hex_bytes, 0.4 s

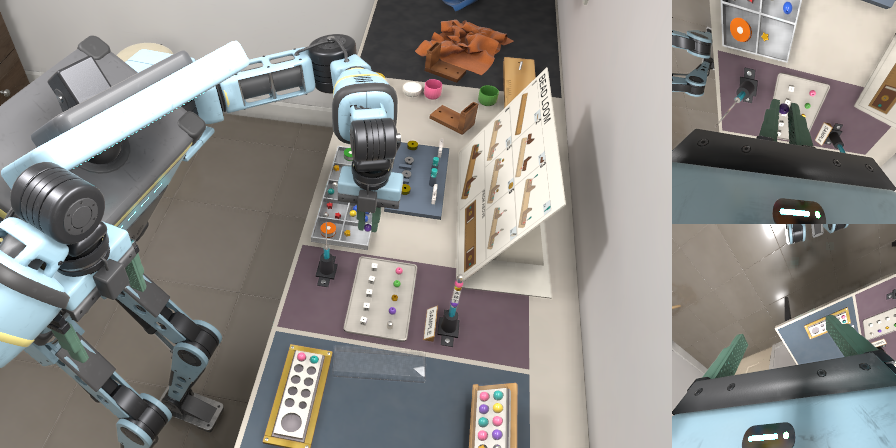R -291 694 478, 0 100 0, 42 0 91, 110. L 65 901 834, 0 100 1, 98 0 -19, 14. Base. Camera 1031, 0 73 68, 100 0 0

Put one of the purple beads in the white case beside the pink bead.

8008008008008008000002D57587F38067F381BE89800800800
